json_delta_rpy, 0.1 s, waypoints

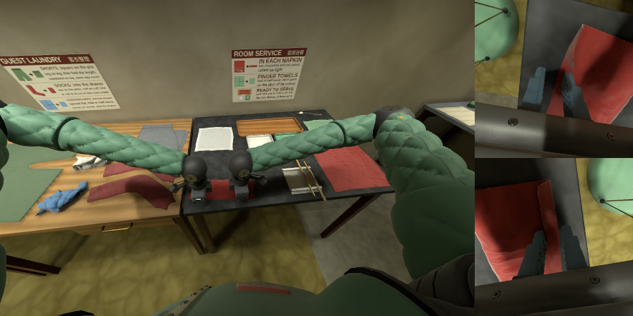R 491 -65 820, -1 0 -100, -100 2 1, 22. L 494 92 820, 0 0 -100, 100 -1 0, 23. Base. Head -7 46. Camera 143 -10 1430, 69 -8 -72, -12 -99 0

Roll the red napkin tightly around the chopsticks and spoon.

{"right": {"position": {"x": 1.6, "y": 0.0, "z": 9.4}, "rotation": {"roll": 0.0, "pitch": -0.3, "yaw": 0.3}}, "left": {"position": {"x": 1.4, "y": -0.1, "z": 9.9}, "rotation": {"roll": -0.3, "pitch": 0.6, "yaw": 0.0}}, "head": {"pan": -0.1, "tilt": 0.0}}
